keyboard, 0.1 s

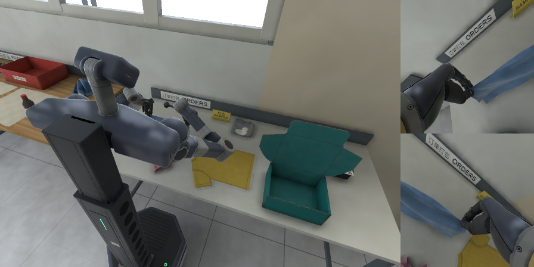R -48 784 979, 1 100 1, 33 -2 95, 0, tips 17 41 125, 20 53 126, 8 49 126, -12 47 121, -28 49 109. L -296 786 1066, 0 100 1, -33 1 -94, 0, tips 17 -36 125, 22 -51 126, 8 -50 126, -13 -47 122, -28 -49 109. Base. Camera 923, 2 66 75, 100 -4 0

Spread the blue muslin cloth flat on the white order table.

R> d2 f7 w6 L> d2 f7 w7
